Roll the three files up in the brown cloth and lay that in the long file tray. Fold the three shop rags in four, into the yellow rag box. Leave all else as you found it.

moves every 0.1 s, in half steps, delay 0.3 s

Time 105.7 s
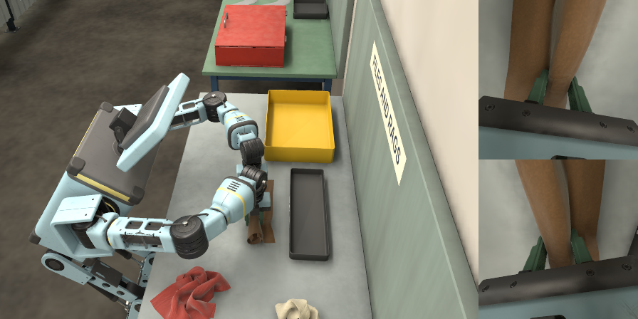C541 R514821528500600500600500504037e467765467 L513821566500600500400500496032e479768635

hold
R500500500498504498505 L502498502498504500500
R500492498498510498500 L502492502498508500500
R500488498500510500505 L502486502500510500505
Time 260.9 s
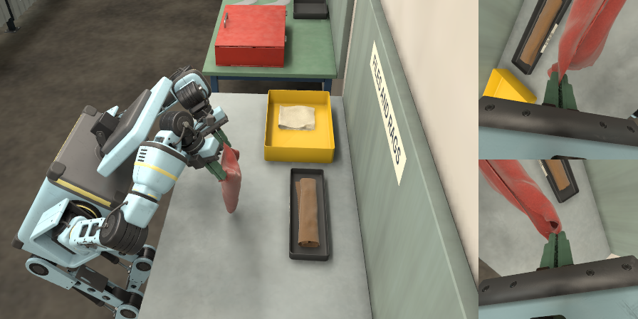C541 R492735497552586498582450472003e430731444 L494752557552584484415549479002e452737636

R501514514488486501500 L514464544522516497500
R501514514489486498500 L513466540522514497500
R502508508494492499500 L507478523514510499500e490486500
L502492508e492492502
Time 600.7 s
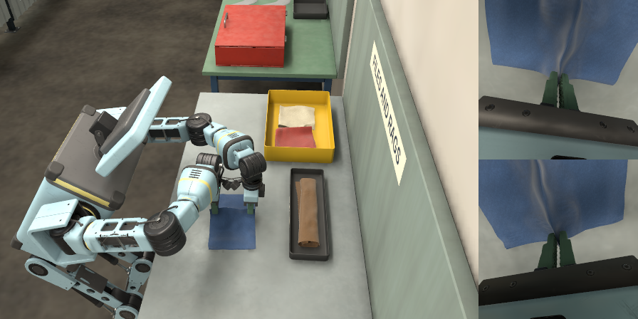C541 R480808534503600500495500400007e451754462 L511808532497600500505500600005e466764593

R498462500500492498500 L499464506500492502500
R498462500500494500500 L497460507498492500500
R500460500500494500500 L498458509500492500500
R498456500500492498500 L498456511500494502500
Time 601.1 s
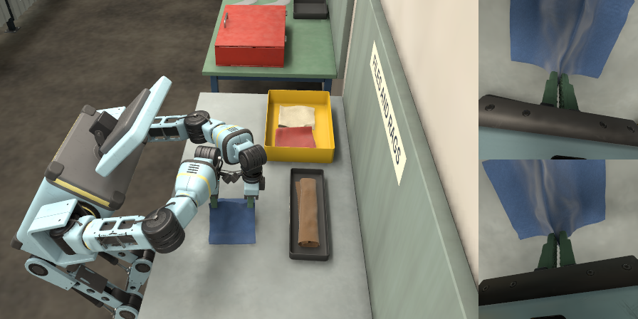C541 R480800534504600500500500400007e450751462 L510800533496600500500500600005e465760592

R496456501500492498500 L498456509500494502500e489472498
R498452500500492500500e489472505 L498454511500492500500
R498456500500494500500 L496456511500492500500
R498472500500496500500 L498472509
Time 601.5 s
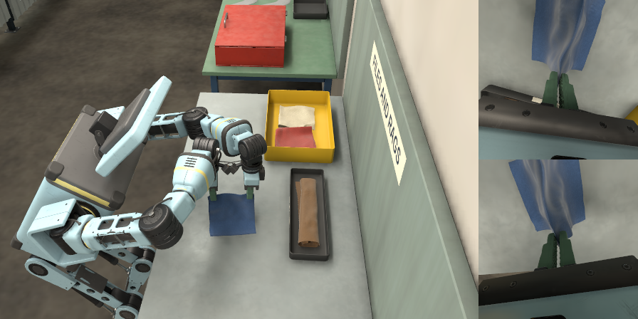C541 R479791534505600500505500400007e449747463 L510790535495600500495500600005e464755592

hold
hold
hold
hold
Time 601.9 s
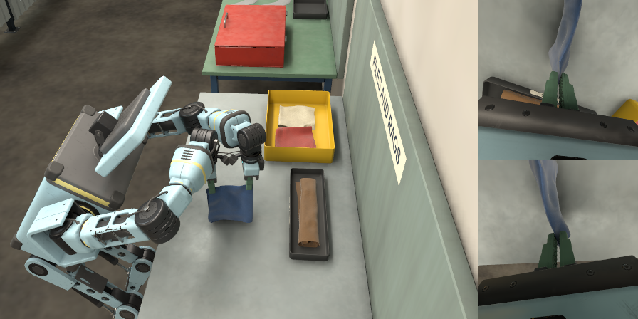C541 R479784534505600500509500400007e448743463 L509784537495600499491500600005e463752592

hold
L500500500
hold
hold
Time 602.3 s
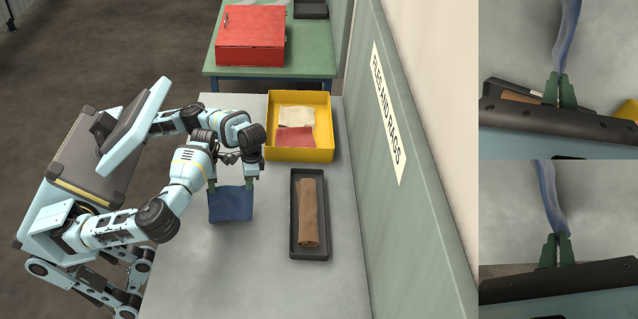C541 R479784534505600500509500400007e448743463 L509784537495600499491500600005e463752592

hold
hold
hold
hold
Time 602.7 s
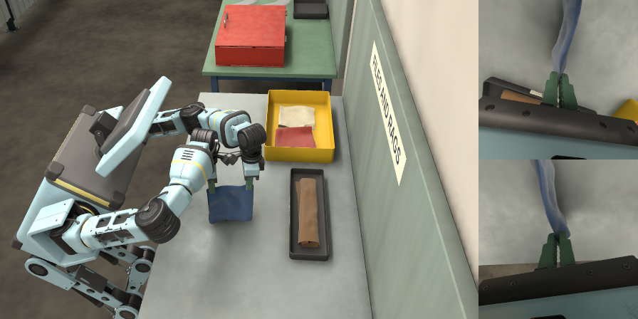C541 R479784534505600500509500400007e448743463 L509784537495600499491500600005e463752592

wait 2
R509492494498486498500 L499492504498486498500
R516484490495472495500 L498484511495472497500
R521480491495468495500 L497480513495466495500
R521480491495466495500 L497482513495466495500
R520482489497466495500 L497482513495466497500
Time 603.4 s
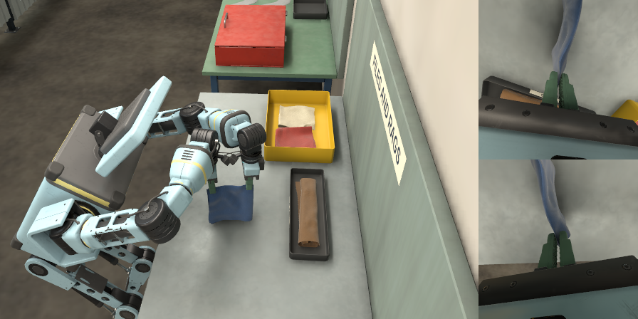C541 R480783533506600500516499401007e448743464 L509783537496600498484501599005e463751595

R520482489495468495500 L497482513495466497500
R521482491495468495500 L497482513495468497500e496486529
R521480491495468495500 L497480513495468495500e494482530
R519482492495468495500 L497480513495468495500
